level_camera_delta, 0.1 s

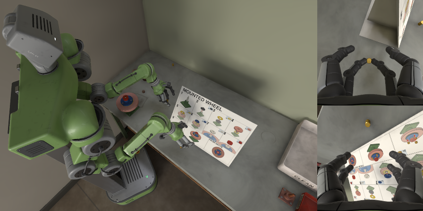R 78 896 404, 55 83 9, -23 5 97, 90, tips 19 -53 146, 18 53 146, -18 53 147, -18 -53 147. L -11 899 664, 46 87 -18, -36 0 -93, 73, tips 18 44 146, 18 -45 147, -18 -15 150, -18 11 148. Base. Camera 1017, -7 82 57, 100 8 0

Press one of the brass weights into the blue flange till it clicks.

R500500500t500500500i500501500m500500500r500501500 L500501500500500500499t500500500i500500500m500516494r500483492 B500500500
